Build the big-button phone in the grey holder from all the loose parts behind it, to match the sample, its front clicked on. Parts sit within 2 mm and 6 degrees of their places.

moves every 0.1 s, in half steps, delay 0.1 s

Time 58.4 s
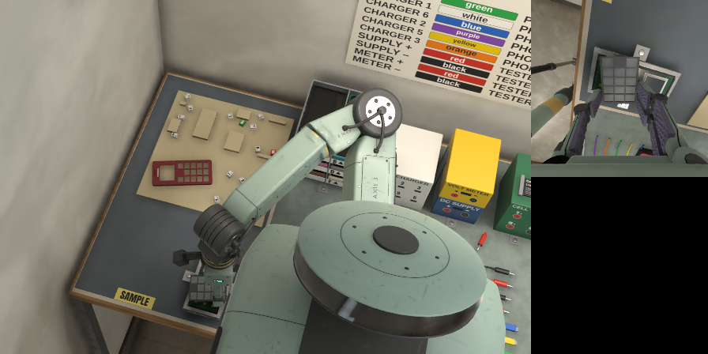C559 R497870404500600500509500600055e566802462

R492500485500590500500e478502504
R489500487500590500500e478500504
R488500489500590500500e478502502
R487500491500592500500e478502502
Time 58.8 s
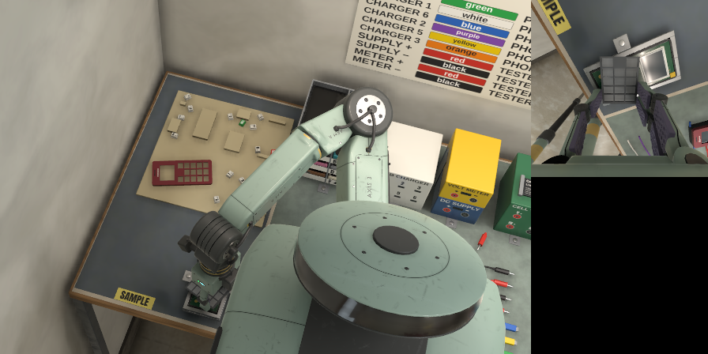C559 R495870401500600500568500573055e561802462

R486500493500590500500e478508504
R485500494500586500500e483490498
R486500497500580500500e486494497
R487500500499566502500e488506501
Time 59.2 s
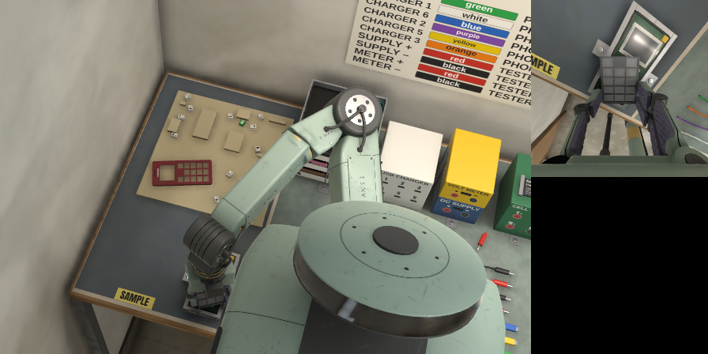C559 R492870399500600500599500511055e556801462

R488504501499552502500e490508502
R493508501500538500500e494496499
R497508501500524500500
R499506502500512500500
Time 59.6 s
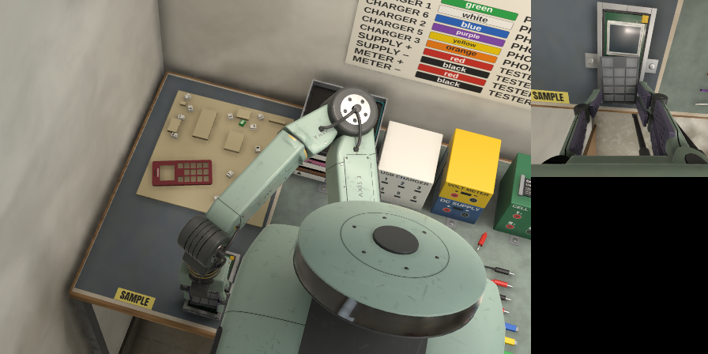C559 R490870399500600500598500478055e555802462

R500504500
R500502500
hold
hold
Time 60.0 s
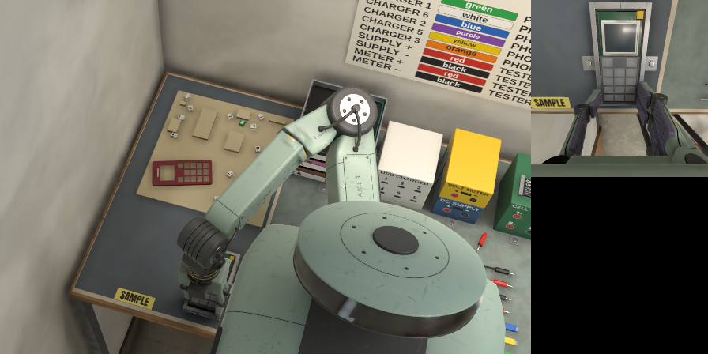C559 R490871399500600500596500473055e555802462

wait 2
R500502500
R500504500
R500506500
hold
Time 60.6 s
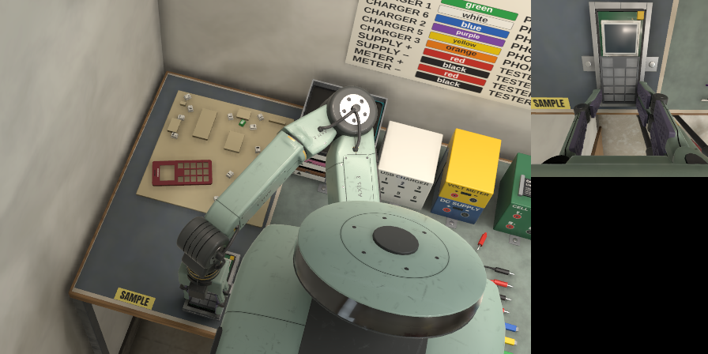C559 R490872399500600500596500473055e555802462

hold
R500502500500500500510
R500502500500500500504
hold
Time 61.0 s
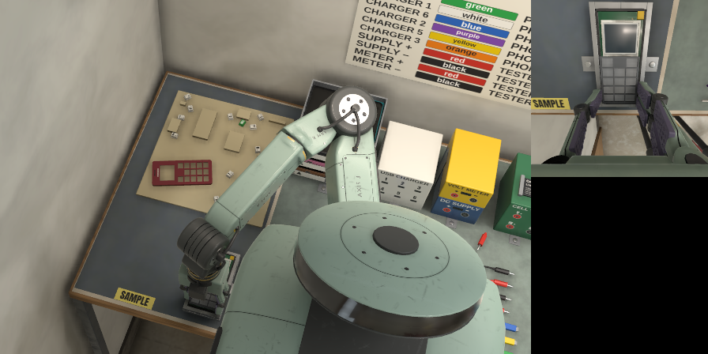C559 R490872399500600501596500473057e554802462

hold
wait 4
R500494500
R500486500
R500482500
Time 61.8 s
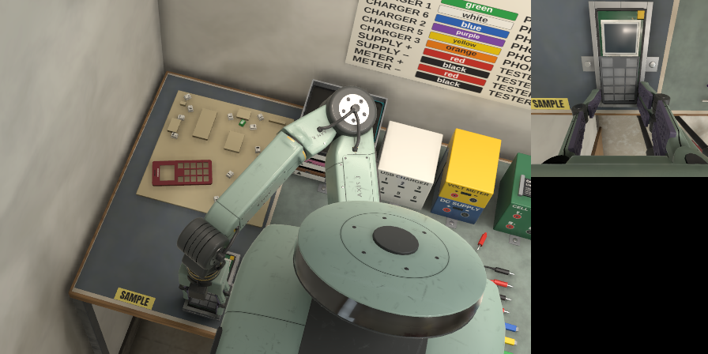C559 R490872399500600500596500473060e554802462

R500484500498498499503
R500492500500486500500
R499498502500472500500
R501500503500448500500e496530512
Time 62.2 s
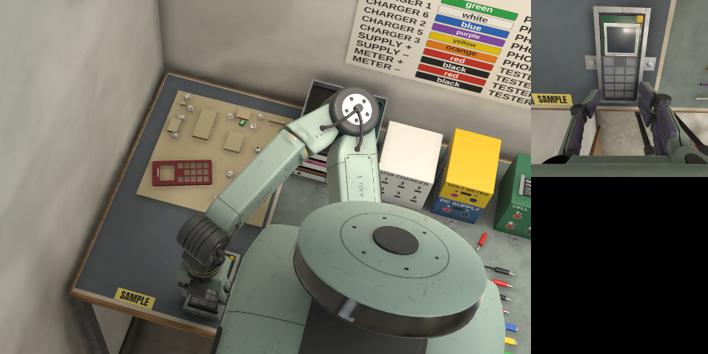C559 R490869399500600500597500477062e555801462

R502500505500428500500
R502500505500414500500
R501500503500412500500e492544511
R501500503500412500500
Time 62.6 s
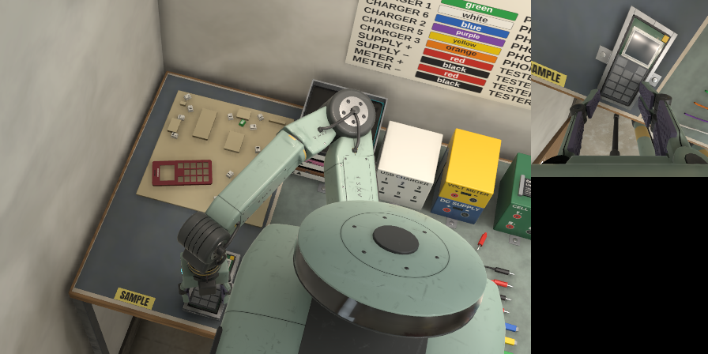C559 R490869400500600500597500524062e554808464

R502500505500410500500
R502500505500410500500
R502500505500408500500e492544507
R502502505500410500500
